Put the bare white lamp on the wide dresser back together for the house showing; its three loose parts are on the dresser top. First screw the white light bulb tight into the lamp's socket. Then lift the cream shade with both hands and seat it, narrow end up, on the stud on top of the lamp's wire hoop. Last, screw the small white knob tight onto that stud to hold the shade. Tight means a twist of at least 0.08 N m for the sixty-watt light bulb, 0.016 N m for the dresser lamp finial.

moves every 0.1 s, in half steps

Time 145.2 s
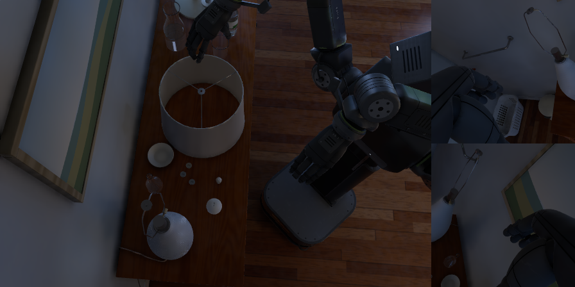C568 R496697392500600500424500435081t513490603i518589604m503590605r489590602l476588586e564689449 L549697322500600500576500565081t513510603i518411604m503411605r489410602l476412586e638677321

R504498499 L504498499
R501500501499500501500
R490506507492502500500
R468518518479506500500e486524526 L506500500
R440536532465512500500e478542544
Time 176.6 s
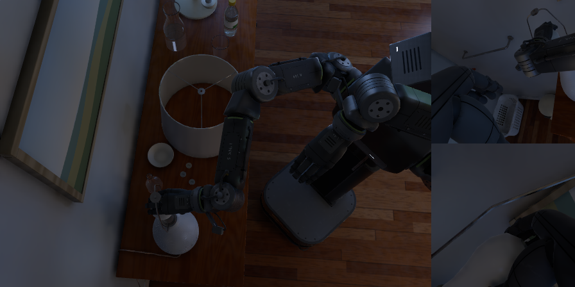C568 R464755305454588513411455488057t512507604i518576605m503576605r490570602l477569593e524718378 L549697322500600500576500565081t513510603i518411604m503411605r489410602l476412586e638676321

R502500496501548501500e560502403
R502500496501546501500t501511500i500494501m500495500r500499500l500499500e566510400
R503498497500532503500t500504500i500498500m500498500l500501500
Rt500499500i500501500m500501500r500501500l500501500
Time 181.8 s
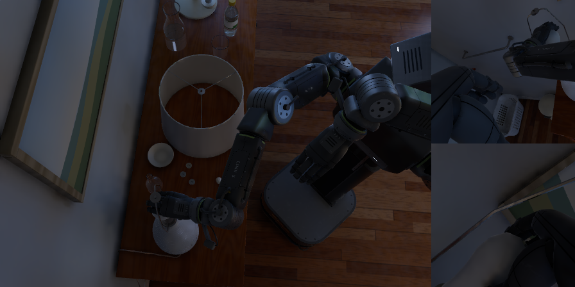C568 R464756305458588524411455508058t512507605i518577605m503577605r489572602l477571593e533718364 L550697322500600500576500565081t513510603i518411604m503411605r489410602l476412586e638677321

Rt500498500i500501500m500501500r500501500l500501500
Rt501498500i500501500m500501500r500502500l500502499
Rt501498500i500502500m500502500r500503500l499505499
Rt501497500i500503500m500503500r500503500l499504499
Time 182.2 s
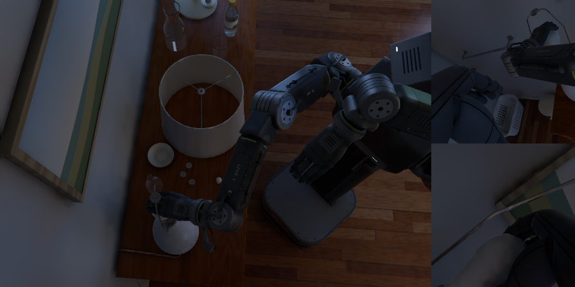C568 R464756305458588524411455511062t512504605i518579605m503579605r489574602l477572593e535719361 L549697322500600500576500565081t513510603i518411604m503411605r489410602l476412586e638677321

Rt500496500r500504500l499505498
Rt500495500i500501500m500501500r500506500l500506498
Ri500499500m500499500l500506498
hold
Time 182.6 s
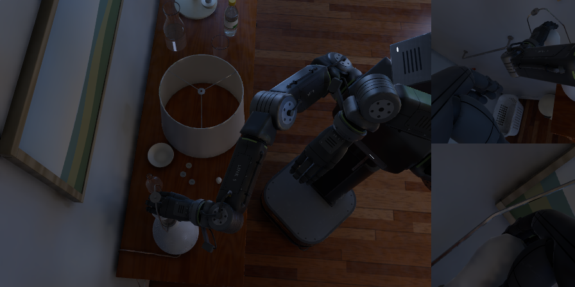C568 R464756305458588525411455511068t512499605i518580605m503580605r489580602l477578590e535719361 L549697322500600500576500565081t513510603i518411604m503411605r489410602l476412586e638677321

R503498503500490500500
R504498504500476500500l500501499
R505498506500462500500e467474565
R505498509500456500500e458480578
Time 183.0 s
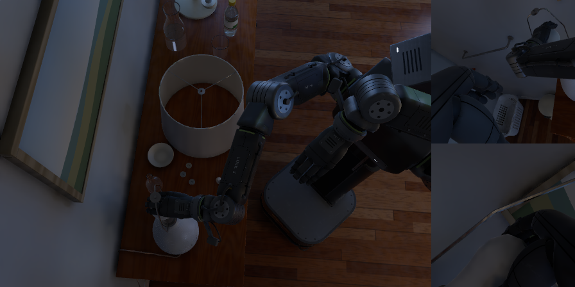C568 R464756305455587518411455497068t512499605i518579605m503579606r489580602l477578591e533715367 L549697322500600500576500565081t513510603i518411604m503411605r489410602l476412586e638677321

R505498509500452500500e457486581
R504498507500452500500l499503499e460494579
R505498506499452499500e458508578
R504498504499452499500e453524580
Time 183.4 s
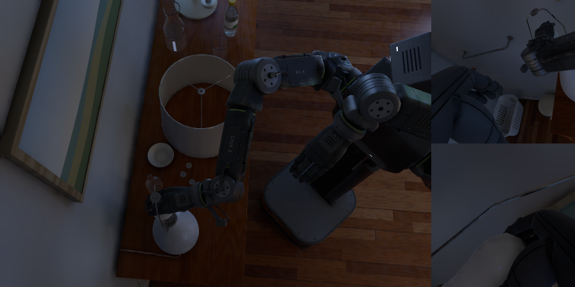C568 R464756305452587505416455471068t512499605i518579605m503579606r489580602l477580590e525713382 L549697322500600500576500565081t513510603i518411604m503411605r489410602l476412586e638677321

R504498504499452499500e453536580
R503498506500454500500
R501498507499454501500
R501498507500452500500
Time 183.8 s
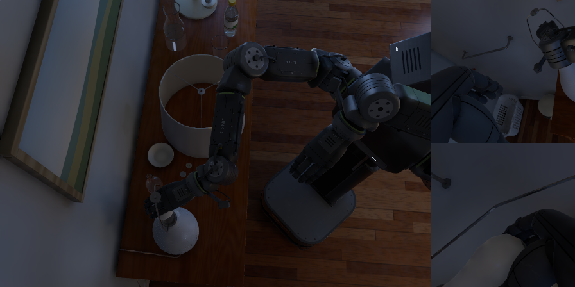C568 R464755306452587491427455448068t512499605i518579605m503579606r489580602l477581590e519718395 L549697322500600500576500565081t513510603i518411604m503411605r489410602l476412586e638677321

R503498506500460500500
hold
hold
hold
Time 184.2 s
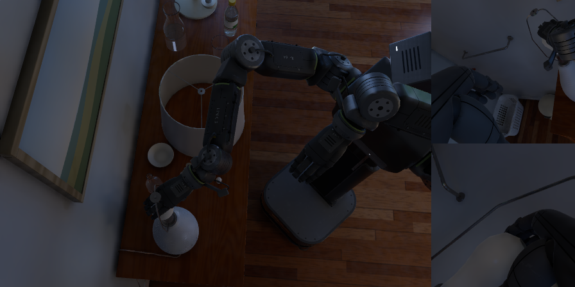C568 R464755306454587484435455439068t512499605i518579605m503579606r489580602l477581590e517719401 L549697322500600500576500565081t513510603i518411604m503411605r489410602l476412586e638677321

Rt500505500i500494500m501495500r500495500l500496502
hold
Ri500494500m500495500r500495500l500496502
Rt500504500i500501500m500501500r500495500l500496501
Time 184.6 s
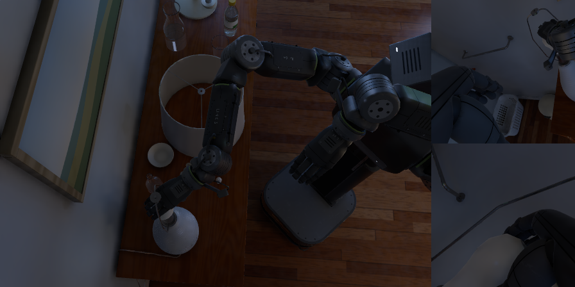C568 R464755306454587484435455439060t513503605i518576605m503576606r489575602l477576591e517719401 L549697322500600500576500565081t513510603i518411604m503411605r489410602l476412586e638677321

Rt500501500i500498500m500500499r500495500l500495501
Rt500506500i500495500m500498499l500497500
Rt501510500i499492501m500496500l500500499
Rt501513500i499491501m500495500l499502499
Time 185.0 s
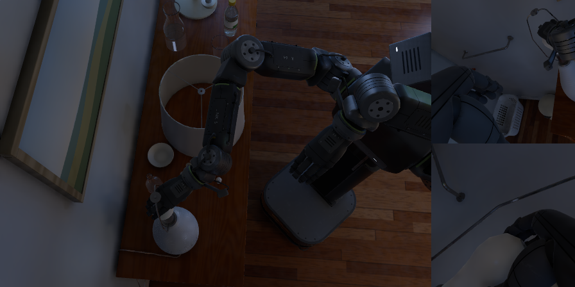C568 R464755306454587484435455439058t513506605i518576605m503577605r489571602l478569593e517719401 L549697322500600500576500565081t513510603i518411604m503411605r489410602l476412586e638677321

R504498499500508500500i499491500l499503499
R504498499500524500500t501513499i500489500m500494500r500497500l499501498
R504498496500538500500
R506498495499544501500
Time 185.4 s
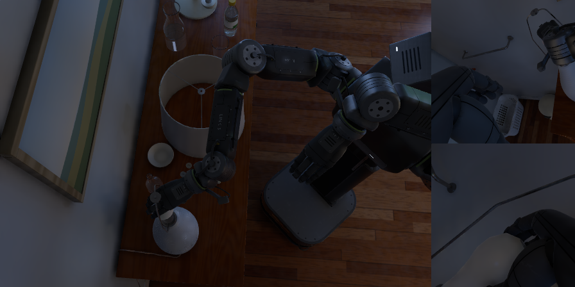C568 R464755306453588491426455449057t513507605i518576605m503576605r489570602l477569592e517719397 L549697322500600500576500565081t513510603i518411604m503411605r489410602l476412586e638677321

R506498495499546501500t500512499
R506500495500548500500e522494432
R504500496500548500500
R504500496501548501500
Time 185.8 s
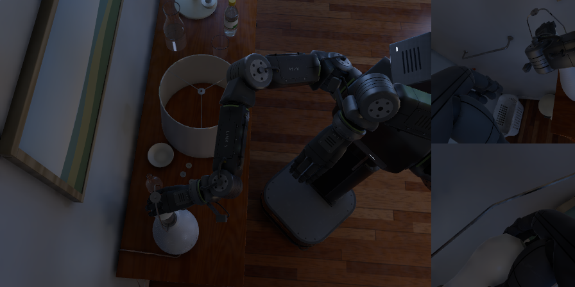C568 R464755305452588504415455472057t512506605i518575605m503575605r489570602l477570591e521718386 L549697322500600500576500565081t513510603i518411604m503411605r489410602l476412586e638677321

R504500496501548501500e530508419
R504500496501548501500e540504413
R504502496501548501500e553500407
R503502497500548500500e566502397
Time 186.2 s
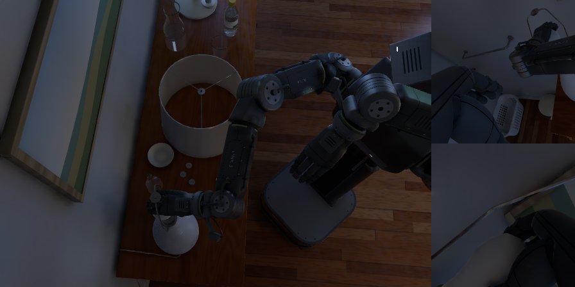C568 R464756305455588519411455498056t512507604i518576605m503576605r489570602l477570591e527718372 L549697322500600500576500565081t513510603i518411604m503411605r489410602l476412586e638677321

R504498496500538500500t500506500i499495500m500498500r500499500e560508411
R504496496499522501500t500499500i500499500m500499500r500499500
Rt500498500i500501500m500501500r500501500l500501500
Rt501498500i500501500m500501500r500502500l500502500
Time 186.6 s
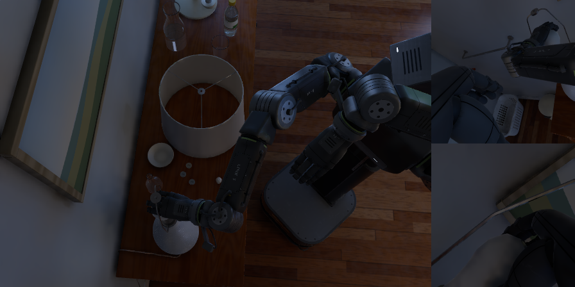C568 R464756305458588524411455510060t512505604i518577605m503577606r489571602l477571591e535719362 L549697322500600500576500565081t513510603i518411604m503411605r489410602l476412586e638677321

Rt501498500i500502500m500502500r500503500l500503500
R504498502501500501500t500497500i500502500m500503500r500503500l500503500
Rt500495500i500504500m500504500r500508500l501504500
Ri499502500m500502500r501507500l501506499
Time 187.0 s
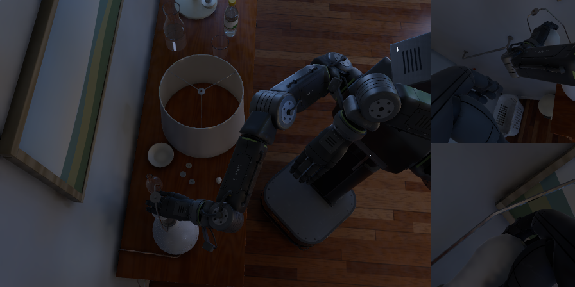C568 R464756305458587525411455510067t512501604i518580605m503581606r489577602l477576591e535719362 L549697322500600500576500565081t513510603i518411604m503411605r489410602l476412586e638677321

Ri499500500m501500500l500504499
R503498503l499504498
R503498503500492500500m500499500
R504498504500476500500
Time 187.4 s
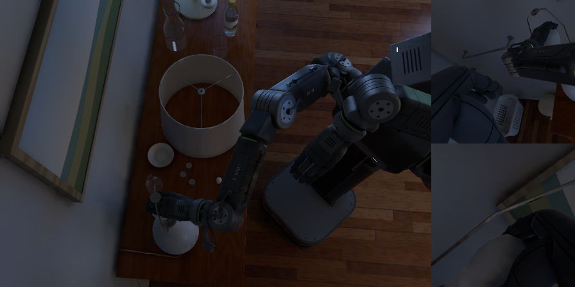C568 R464756305457587524411455507068t512499604i518580605m503580606r490580602l477580589e535718362 L549697322500600500576500565081t513510603i518411604m503411605r489410602l476412586e638677321

R505498506500462500500l500501500e467474565
R507498507499456499500e456480580
R505498509499454499500
R504498507499452499500e460494579
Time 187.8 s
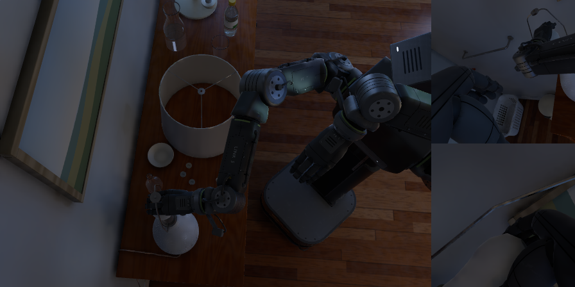C568 R464756305453587512412455484068t512499604i518580605m503580606r490580602l477581589e529713374 L549697322500600500576500565081t513510603i518411604m503411605r489410602l476412586e638676321

R503498506499452499500e458508578
R504498504500452500500e453524580
R504498504500452500500e453536580
R503498506500452500500
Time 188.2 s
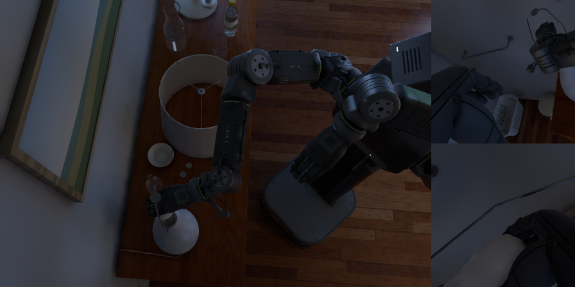C568 R464756305452587498421455459068t512499604i518580605m503580606r490580602l477581589e521716389 L549697322500600500576500565081t513510603i518411604m503411605r489410602l476412586e638676321

R501498507497454500500
R501498507499454499500
R503498506500462500500
R503498503500476500500
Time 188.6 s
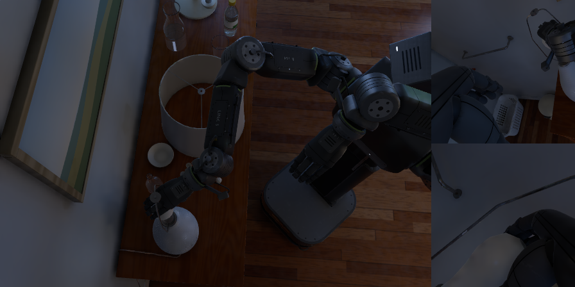C568 R464755306454587485434455440068t512499604i518580605m503580606r490580602l477581589e517719400 L549697322500600500576500565081t513510603i518411604m503411605r489410602l476412586e638677321

hold
hold
Rt500505500i500494500m500495500r500496500l500496502
hold
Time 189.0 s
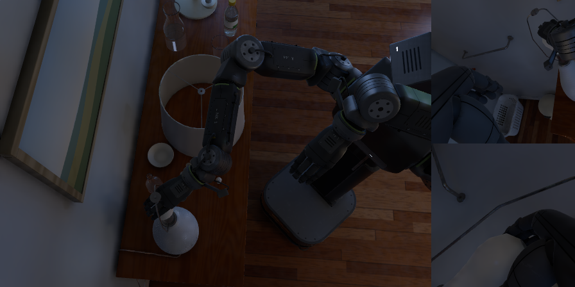C568 R464756306454588484435455439063t512501604i517577605m503577606r490578602l477579590e517720401 L549697322500600500576500565081t513510603i518411604m503411605r489410602l476412586e638677321

R504498502t500505500i500495500m500495500r500496500l500496502
Ri500499500m500500499r500495500l500496501
Rt500504500i500497500m500499499r500495500l500495501
Rt501509500i500494500m500498499l500497500
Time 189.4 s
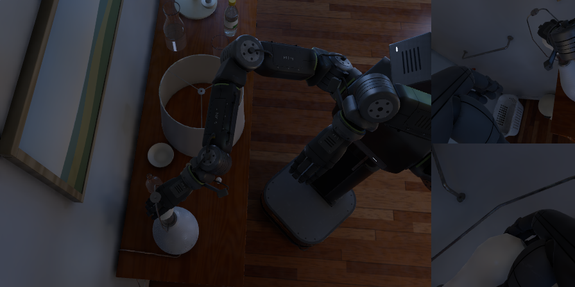C568 R464756306454588484435455439059t512505604i518576605m503577605r490572602l478571593e516720401 L549697322500600500576500565081t513510603i518411604m503411605r489410602l476412586e638677321

Rt501513500i500491500m500496500
Rl499502499
R506498500500508500500t500513499i499489500m500494500r500497500l499501499
R506498497500524500500t500513499l499501499
R504498496499538501500m500494500l499501498
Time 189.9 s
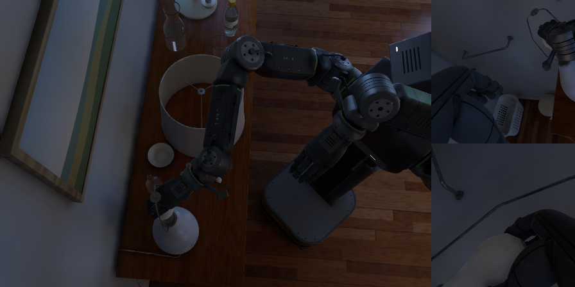C568 R464756306454588486432455442057t513507605i518576605m503576605r489570602l478568593e517719400 L549697322500600500576500565081t513510603i518411604m503411605r489410602l476412586e638677321

R506498495499546501500
R504498496500548500500e519492432
R504498496501548501500
R506498497501548501500
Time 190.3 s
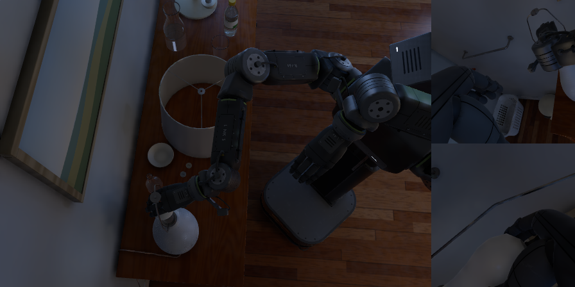C568 R464756305452588500418455463057t512506604i518575605m503575605r489570602l477570591e520718389 L549697322500600500576500565081t513510603i518411604m503411605r489410602l476412586e638677321

R504500496501548501500
R504500496500546500500e531504421
R504500496500546500500e540502416
R503500497501548501500e552502408
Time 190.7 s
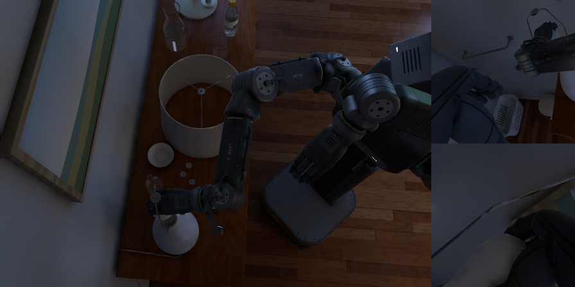C568 R464756305454588513411456488057t512506604i518575605m503576605r489570602l477570591e525718376 L549697322500600500576500565081t513510603i518411604m503411605r489410602l476412586e638677321

R503502497501548501500e565506399
R504498496501538501500t500507500i500495500m500497500r500499500e561508413
R506496497500522503500t500499500i500499500m500499500r500499500
Ri500501500m500501500r500501500l500501500
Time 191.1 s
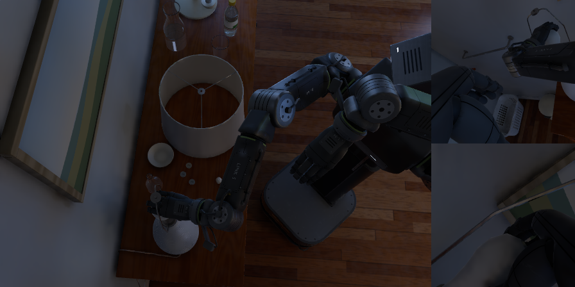C568 R464756305458588524411455509058t512506604i518576605m503576605r489570603l477570591e535719362 L549697322500600500576500565081t513510603i518411604m503411605r489410602l476412586e638677321

R503498503t500498500i500501500r500502500l500502500
R503498503500500500500t500498500i500502500m500502500r500503500l500503500
Rt500497500i500502500m500503500r500503500l500503500
Rt500495500i500504500m500504500r500508500l501505500
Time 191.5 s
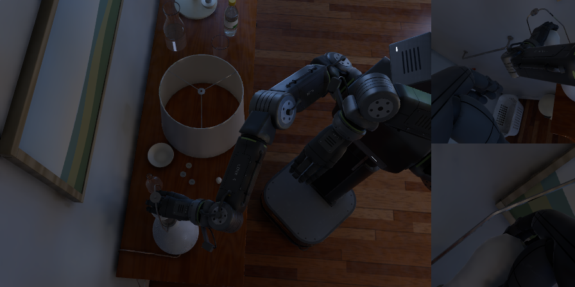C568 R464756305458587525411455510063t512503604i518578605m503579605r489573603l477573591e535719362 L549697322500600500576500565081t513510603i518411604m503411605r489410602l476412586e638677321

Rt501496500i500502500m500502500l501506499
R503500500m501500500
Rl499504499
Rm500499500l499502499
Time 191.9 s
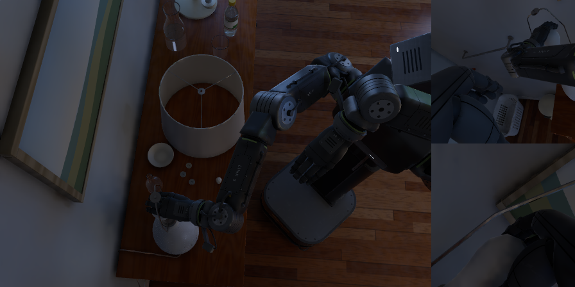C568 R464756305458587525411455510068t513499604i518580605m504580605r489580603l477579590e535719361 L549697322500600500576500565081t513510603i518411604m503411605r489410602l476412586e638677321

hold
hold
hold
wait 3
R504498504
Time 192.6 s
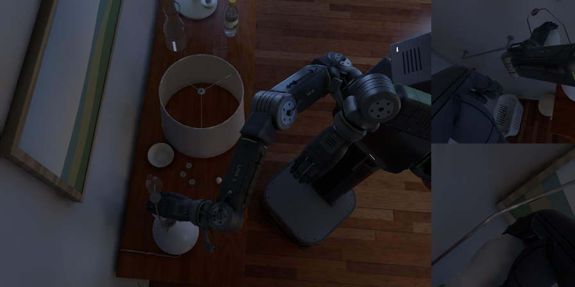C568 R464756305458587525411455510068t513499604i518580605m503580605r489580603l477578591e535719361 L549697322500600500576500565081t513510603i518411604m503411605r489410602l476412586e638677321

hold
hold
hold
hold
R503500503500484500500
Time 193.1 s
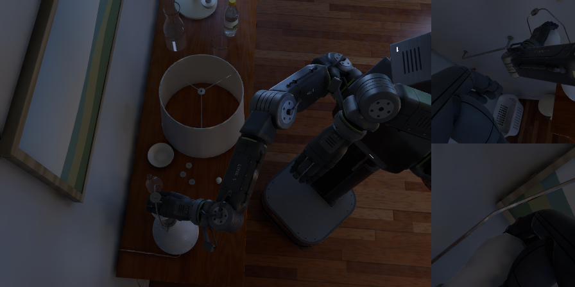C568 R464756305458587525411455510068t513499604i518580605m503580605r489580603l477578591e535718362 L549697322500600500576500565081t513510603i518411604m503411605r489410602l476412586e638677321

R504500504500468500500e475474552
R504498507500458500500e461476576
R505498509499454499500e459482580
R505498509499452499500e460488579
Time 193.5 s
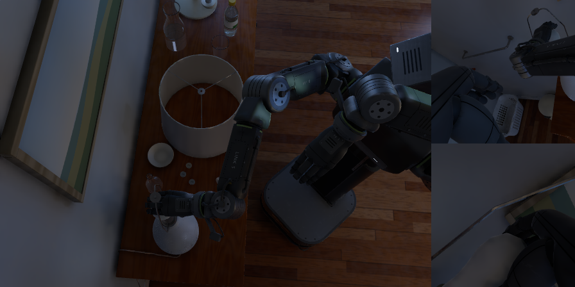C568 R464756305454587515411455490068t513499604i518580605m503580605r489580603l477578591e529714373 L549697322500600500576500565081t513510603i518411604m503411605r489410602l476412586e638677321

R505498506499452499500e459500580
R504498504500452500500e455516581
R504498504500452500500e453532580
R503498506499452501500
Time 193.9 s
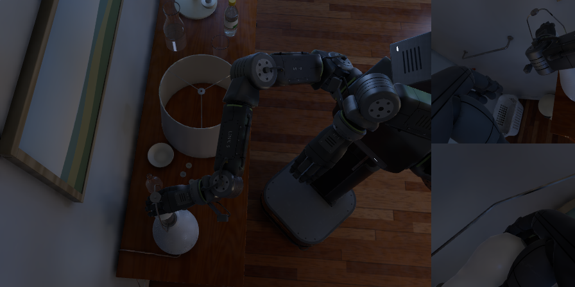C568 R464756306452587502418455465068t513499604i518580605m503580605r489580603l477578591e522715387 L549697322500600500576500565081t513510603i518411604m503411605r489410602l476412586e638676321

R501498507497454500500
R501498507497454500500
R503498506500456500500
R503498503500468500500
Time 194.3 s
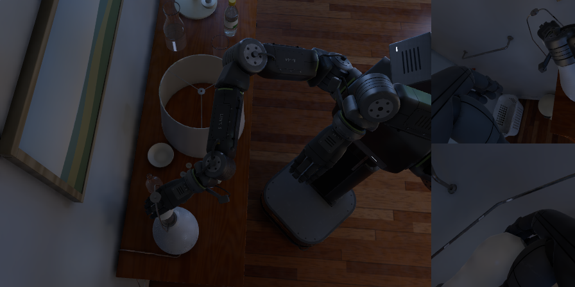C568 R464756306453587487431455444068t513499604i518580605m503580605r489580603l477578591e518718399 L549697322500600500576500565081t513510603i518411604m503411605r489410602l476412586e638677321

hold
R503498500
Rt500503500i500495500m500497500r500498500l500497501
Rt500505500i500493500m500495500r500496500l500495501
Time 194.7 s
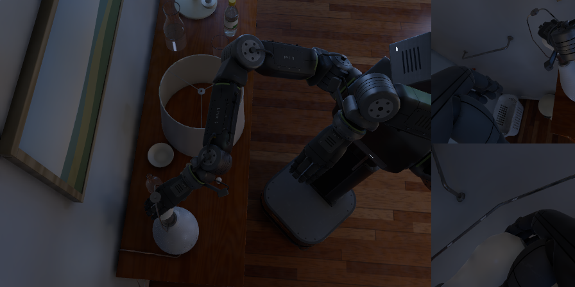C568 R464756306454587484435455439067t513500604i518579605m503579605r489580603l477577591e517719401 L549697322500600500576500565081t513510603i518411604m503411605r489410602l476412586e638677321

Rt500505500
Rt500505500i500499501m501500500r500496500
Rt500502500i500497501m500499500r500494500l499501499
Rt500506501i500494501m500498500l499502499
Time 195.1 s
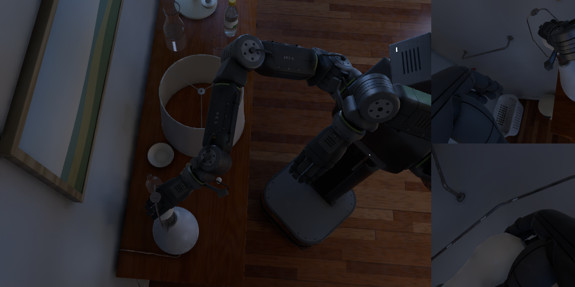C568 R464756306454587484435455439060t513505604i518577605m503578605r489574603l478570593e517719401 L549697322500600500576500565081t513510603i518411604m503411605r489410602l476412586e638677321

Rt500511500i499490500m500496500l499502499
Rt500512500i499490500m500496500
R504500499500502500500i499490500m500496500
R504498499500516500500
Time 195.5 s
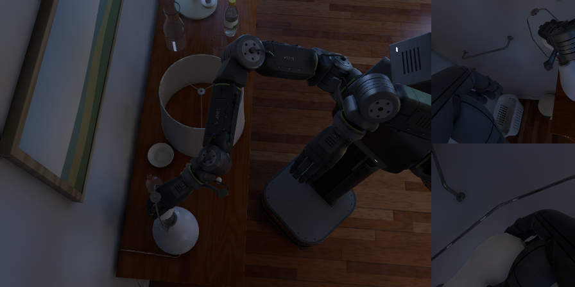C568 R464756306454588484434455439057t512507605i518576605m503577605r489571603l478569593e517719401 L549697322500600500576500565081t513510603i518411604m503411605r489410602l476412586e638677321

R504500499500532500500t501511499
R506500497500542500500
R506500495500546500500
R504498496501546501500
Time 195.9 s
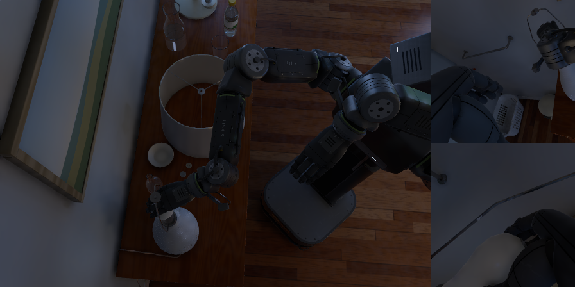C568 R464756306452588496421455457057t513507605i518576605m503577605r489571603l478569593e519718394 L549697322500600500576500565081t513510603i518411604m503411605r489410602l476412586e638677321

R504498496501548501500
R504500496501548501500
R504500496500548500500e527506422
R504500496500546500500e534502418
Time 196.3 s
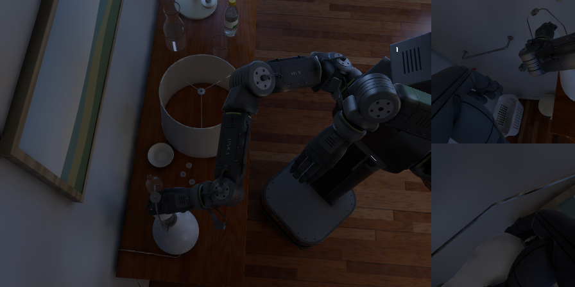C568 R464756306453588510412456482057t513507605i518576605m503577606r489571603l478570593e522719381 L549697322500600500576500565081t513510603i518411604m503411605r489410602l476412586e638677321

R503500497501548501500e544502412
R502500496501548501500e559502404
R502500496501544501500t500508500i500493500l500499500e566506400
R503498497500530503500t500503500i500497500m500499500l500501500
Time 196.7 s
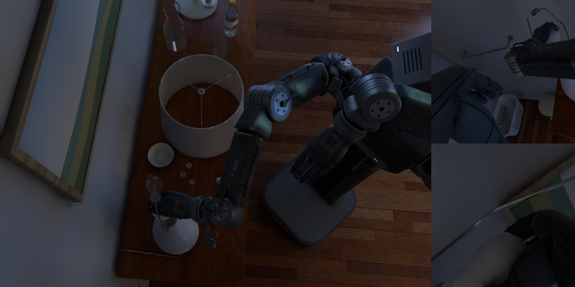C568 R464756305458588523411455507057t513507605i518577605m503577606r489571603l478568593e532718366 L550697322500600500576500565081t513510603i518411604m503411605r489410602l476412586e638676321

Rt500499500i500501500m500501500r500501500l500501500
Rt501498500m500501500r500502500l499503499
Rt501498500i500502500m500502500r500502500l500503499
R504498502500500500500t501498500i500502500m500502500r500503500l500504499
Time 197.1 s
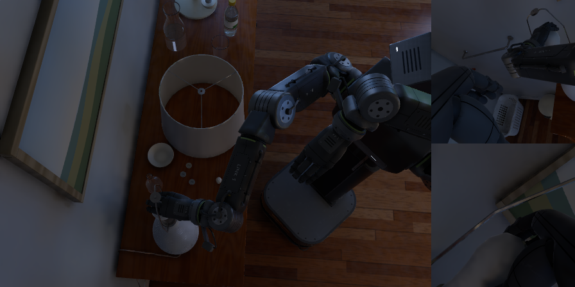C568 R464756305458587525411455510061t513505605i518579605m503579606r489573603l478569593e534719362 L549697322500600500576500565081t513510603i518411604m503411605r489410602l476412586e638676321

Rt500496500i500504500m500504500r500504500l499506498
Rt500495500i500502500m500501500r500505500l499506498
Rt500495500i499500500r500505500l499506498
Rl499506498
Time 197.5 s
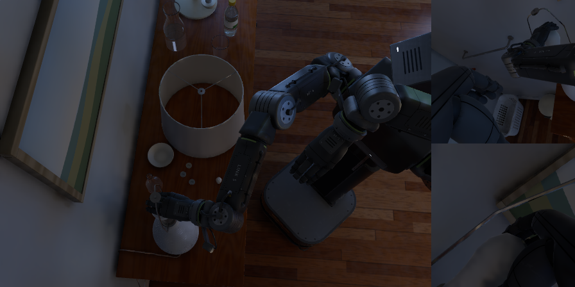C568 R464756305458587525411455510068t513500605i518581605m503580606r489579603l478574592e535719362 L549697322500600500576500565081t513510603i518411604m503411605r489410602l476412586e638676321

R503498503500498500500l499506498
R504498504500484500500i500499500l499505498
R504498507500468500500
R504498507500458500500e464474573
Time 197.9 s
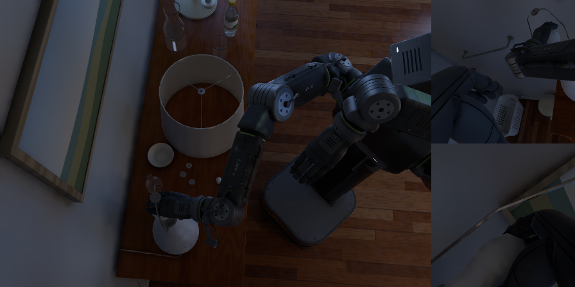C568 R464756305455587520411455499069t513499605i517580605m503580606r489580603l477578591e533716366 L549697322500600500576500565081t513510603i518411604m503411605r489410602l476412586e638676321

R505498509499454499500e459482580
R505498506499452499500l499503499e459492580
R505498506499452499500e459502580
R504498504500452500500e456518580
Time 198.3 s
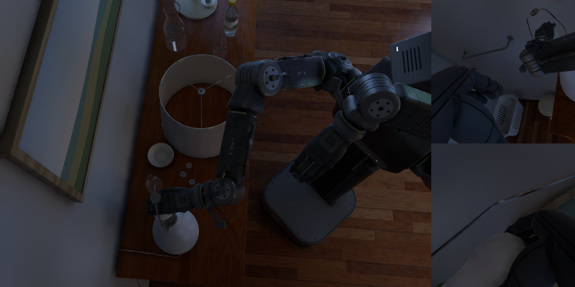C568 R464756306452588506415455474069t513499605i518580605m503580606r489580603l477580590e526713380 L549697322500600500576500565081t513510603i518411604m503411605r489410602l476412586e638677321

R503498506500454500500e453532580
R503498506499454501500
R501498507497454500500
R501498507499452499500
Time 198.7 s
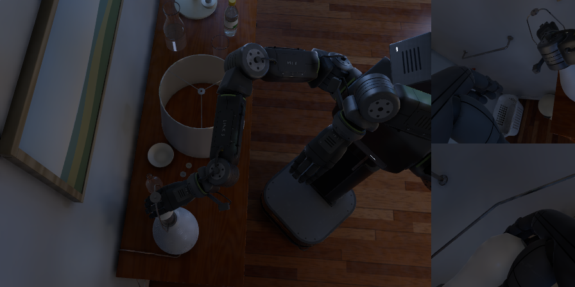C568 R464756306452587492425455451069t513499605i518580605m503580606r489580603l476581590e519717393 L549697322500600500576500565081t513510603i518411604m503411605r489410602l476412586e638677321

R503498506500454500500
R503498503500468500500
hold
hold
